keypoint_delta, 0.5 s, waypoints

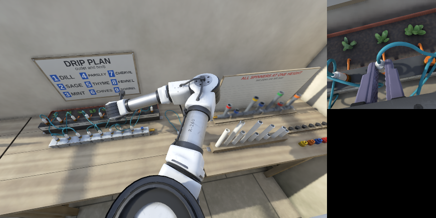R -229 529 497, -11 72 68, 99 0 16, 12. Base. Head -9 46. Camera 658, 0 72 69, 100 0 0

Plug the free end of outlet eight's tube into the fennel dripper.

R502516502512501503489501499
